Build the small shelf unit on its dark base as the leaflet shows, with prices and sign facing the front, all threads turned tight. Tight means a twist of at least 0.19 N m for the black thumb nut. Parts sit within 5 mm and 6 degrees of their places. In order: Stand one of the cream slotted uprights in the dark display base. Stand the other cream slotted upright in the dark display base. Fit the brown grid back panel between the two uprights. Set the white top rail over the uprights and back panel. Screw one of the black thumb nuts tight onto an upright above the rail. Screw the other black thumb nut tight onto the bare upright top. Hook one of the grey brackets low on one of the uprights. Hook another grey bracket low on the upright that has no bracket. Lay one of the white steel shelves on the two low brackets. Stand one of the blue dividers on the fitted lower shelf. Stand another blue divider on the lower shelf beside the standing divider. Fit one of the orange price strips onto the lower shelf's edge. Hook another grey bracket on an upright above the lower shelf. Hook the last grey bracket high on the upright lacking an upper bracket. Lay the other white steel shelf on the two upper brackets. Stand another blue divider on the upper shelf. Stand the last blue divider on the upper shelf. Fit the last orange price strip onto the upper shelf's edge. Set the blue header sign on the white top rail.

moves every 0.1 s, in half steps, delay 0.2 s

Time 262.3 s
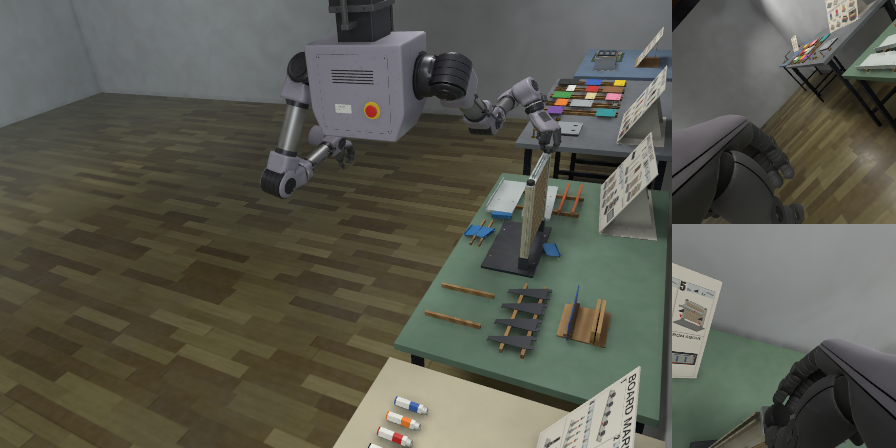C529 R672689690500600500548500412021t514528624i522565625m505563625r488542557l473539552e605643653 L490700728504596527442524422025t515473624i522433625m505434625r489460566l473462559e438666624

Rt501493500i501507500m500508500r500499503l500499503
Rr500499505l500499505
Rm500505501r500499506l500499505
Rt500499500r500499506l500500504
R500500502500472500500
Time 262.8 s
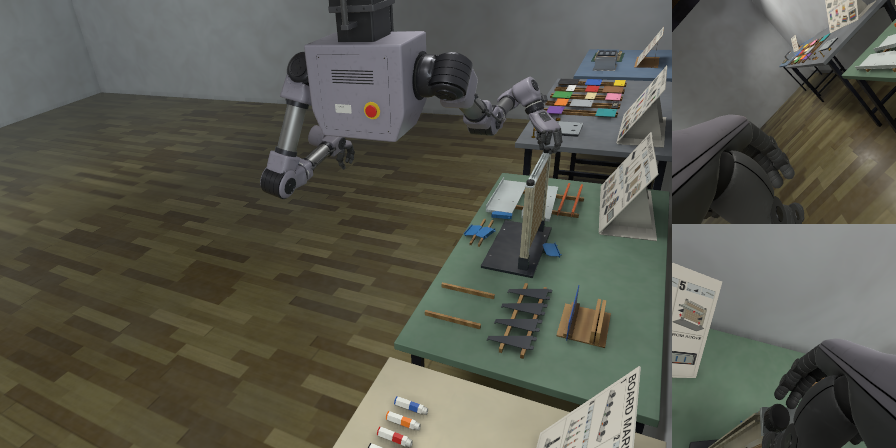C529 R672688690500600500548500412034t515522624i523572625m505571625r489541560l473538556e605643653 L490700728504596527442524422025t515473624i522433625m505434625r489460566l473462559e438666625

R500500502500432500500
R498504498500408500500r500500501l500500501
R500502498500402500500
R502500498500402498500
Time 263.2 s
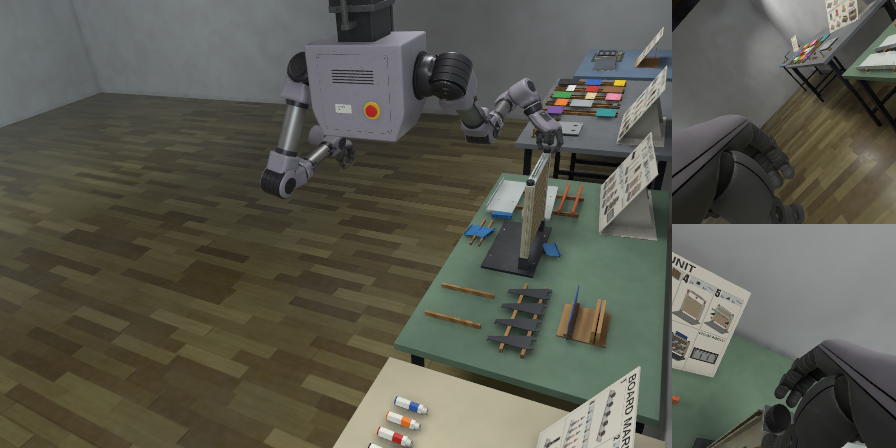C529 R672688691499600500573501432036t515521624i523572625m505572625r489540565l473538559e602649649 L490700728504596527442524422025t515473624i522433625m505434625r489460566l473462559e438666625

R500500500502400500500
R498500500500398500500
R500500500500400500500
R500500502502402500500
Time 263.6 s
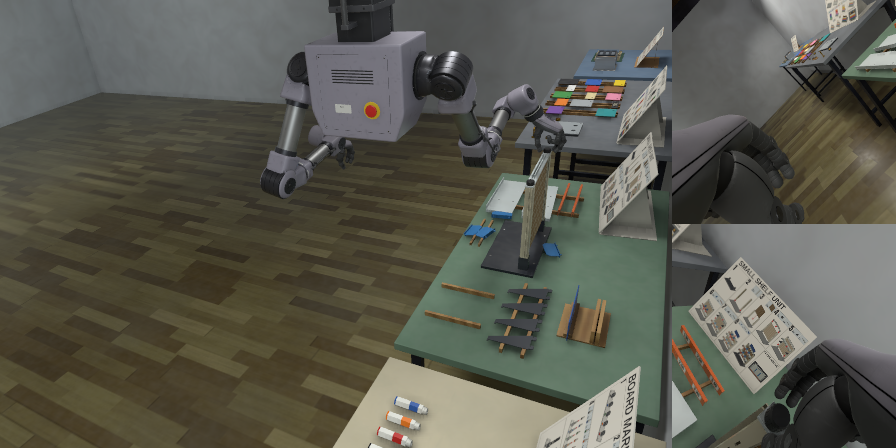C529 R672689691499600500600501498036t515521624i523572625m505572625r489540566l473538560e597662633 L490700728504596527442524422025t515473624i522433625m505434625r489460566l473462559e438666625

R500500502502402500500
R500500502502402502500
R500500500500400502500
R500500500500400502500
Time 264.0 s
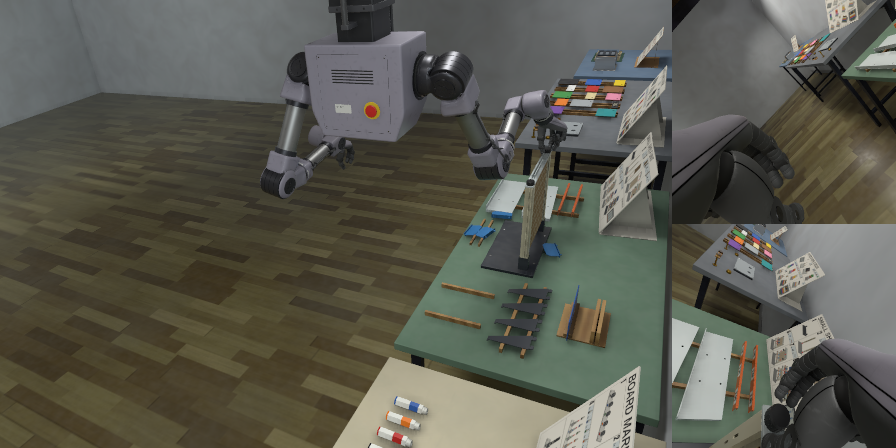C529 R672689691501600499576500564036t515521624i523572625m505572625r489540566l473538560e603666618 L490700728504596527442524422025t515473624i522433625m505434625r489460566l473462559e438666625

R498502500502402502500i500499500m500499500
R500500500502402504500t500503500i500495500m500495500
R502500500500402504500t500507500i499495500
R502498500502428502500t500510501i499494500m500495500
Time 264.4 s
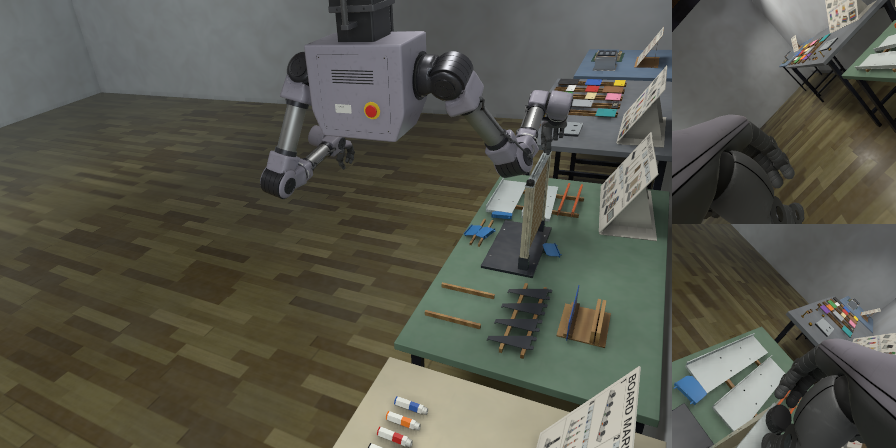C529 R672689691501600499514500599035t515521624i523572625m505571625r489540566l473538560e616660609 L490700728504596527442524422025t515473624i522433625m505434625r489460566l473462559e438666625

R500498502502462502500t500503501i499494500m500495500
R498500500500512502500t500500499i500499500m500499500
R500500502500552502500t500504498i500498499m500498499l500500499
R500502500500574502500t501512496i500496498m500496498r500500498l500500497
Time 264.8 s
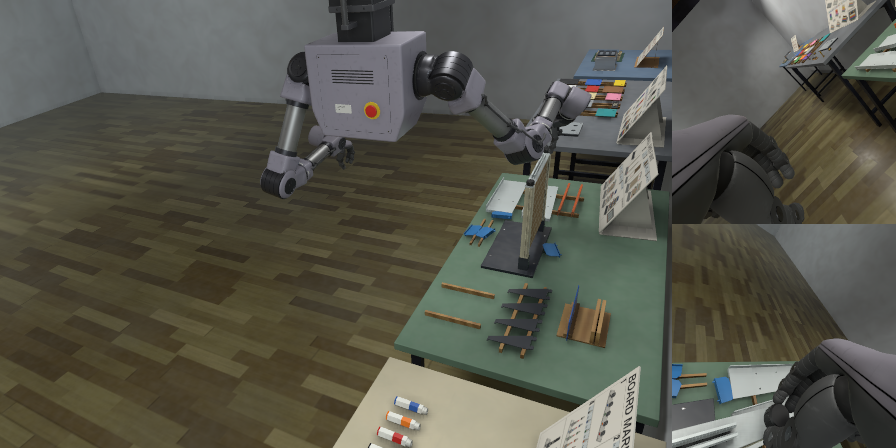C529 R672688691501600500472500596022t515527625i522564626m505565626r489540566l473538560e624653613 L490700728504596527442524422025t515473624i522433625m505434625r489460566l473462559e438666625

R500502502500580500500t501518495i499492498m500493497r500500497
R502500504500580500500i499493498r500500497l500500498
R502498504500580500500t503516495i499491497m500495498r500500497l500500498
R504498504500580500500i499492498r500500497l500500498
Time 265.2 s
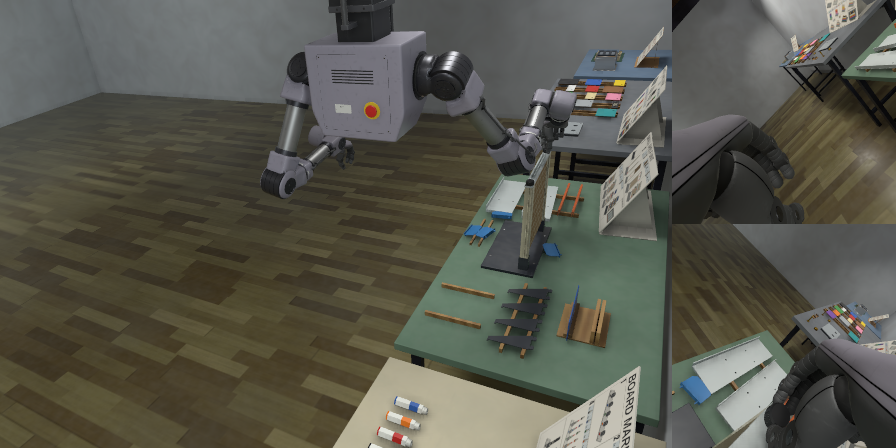C529 R672689691500600500524500597018t514529623i522563625m505561624r489540563l473538557e618659609 L490700728504596527442524422025t515473624i522433625m505434625r489460566l473462559e438666625

R502498504500580498500t504517495r500500497l500500498
R502498504500580498500m500496499r500501497l500501498
R502498504498582500500
R502498504498580500500r500501498l500501498
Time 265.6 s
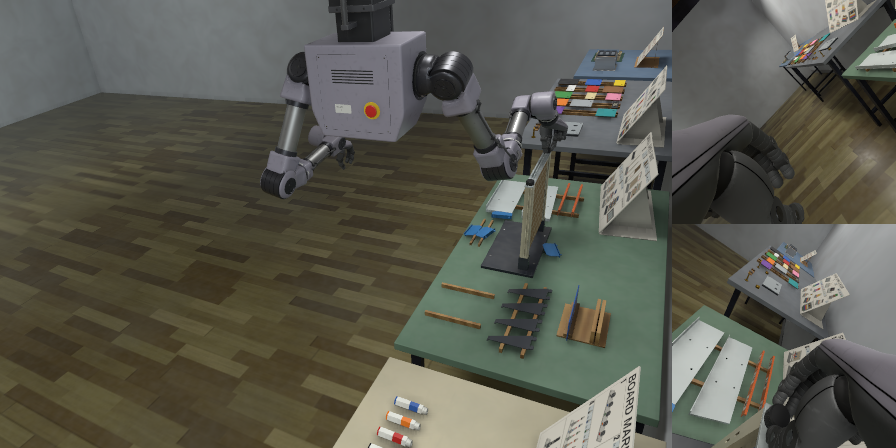C529 R672689691499600500573500568017t514529624i522562625m505561624r489540560l473538554e607665614 L490700728504596527442524422025t515473624i522433625m505434625r489460566l473462559e438666624

R502498504498582500500
R502498502498580498500
R502500502498582498500r500501499l500501499
R500500504500580500500
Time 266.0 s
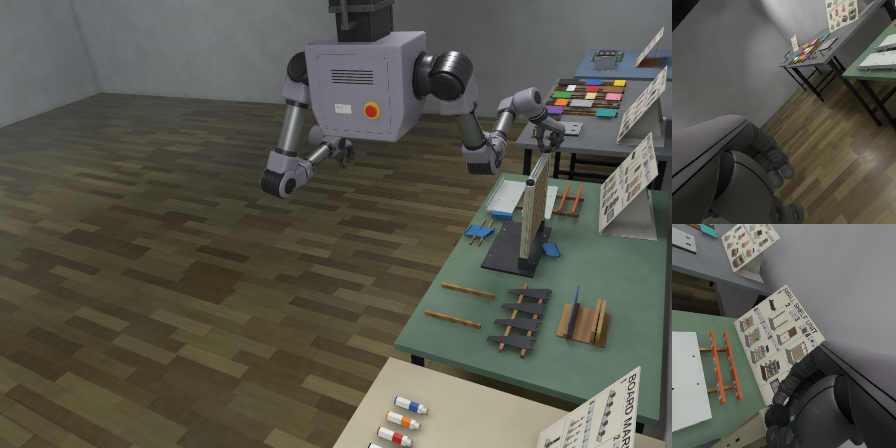C529 R673689691499600500599501516017t514529624i522562625m505561624r488541557l473539552e599665626 L490700728504596527442524422025t515473624i522433625m505434625r489460566l473462559e438666624

R500498504500580500500
R502498502498580500500t506517496m500495498r500501499l500501499
R502498502498580502500
R502498502500580502500
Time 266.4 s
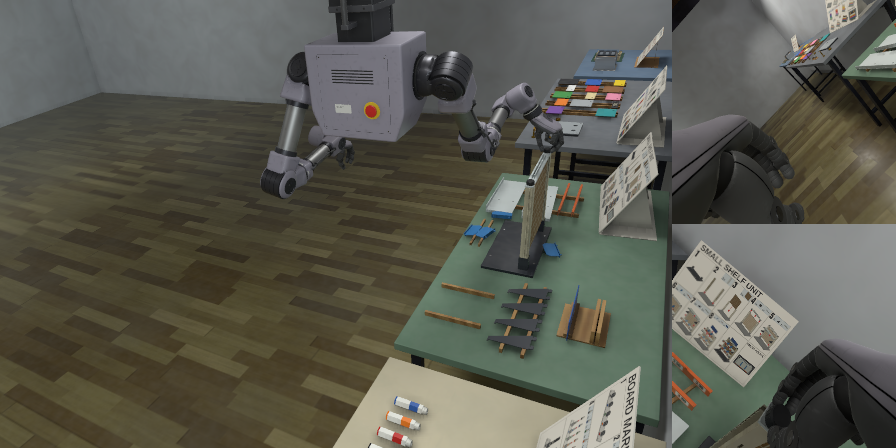C529 R673689691500600501591500459017t513529623i522562625m505562624r488542556l472540551e597659638 L490700728504596527442524422025t515473624i522433625m505434625r489460566l473462559e438666624

R500498502500578500500t506514496i499493498m500495498
R500498502498560500500t503506498i500497499m500497499
R502498502498534502500t501500500i500500499m500499500
R500500500500514502500t500499500i500501500m500499500
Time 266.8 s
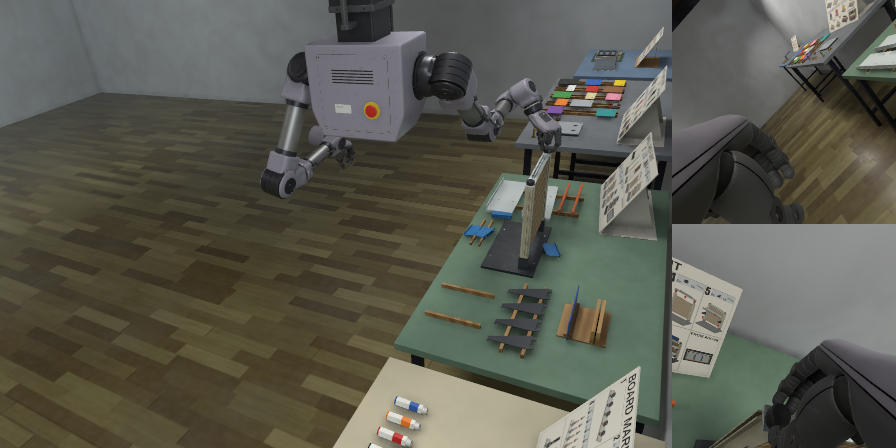C529 R673689691500600501556501417018t512530624i522562625m505563625r488543556l472541551e603647650 L490700728504596527442524422025t515473624i522433625m505434625r489460566l473462559e438666624

Rt500499500m500500499
Rt500499500i500502501
Rt500498500i500502500m500502500
Rt501495500i501506500m500506500r500499502l500499501
Rt501494500i501507500m500509500r500499505l501498505
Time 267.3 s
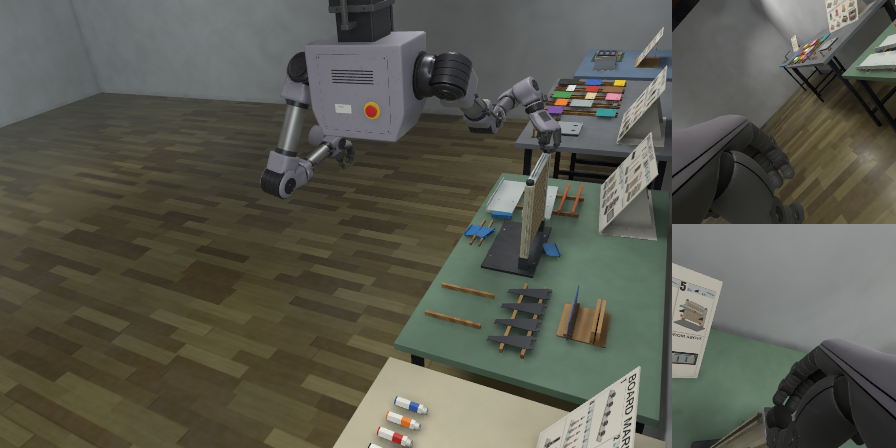C529 R673689691500600501547501412021t513527624i522564625m505564624r488543556l472541551e605642653 L490700728504596527442524422025t515473624i522433625m505434625r489460566l473462559e438666625

Rt502496500m500506500r500497506l501497505
Ri500503500r500498506l500498505
R500500500500484500500m500500501r500499505l500499504
R500500498500464500500i500501500l500500503
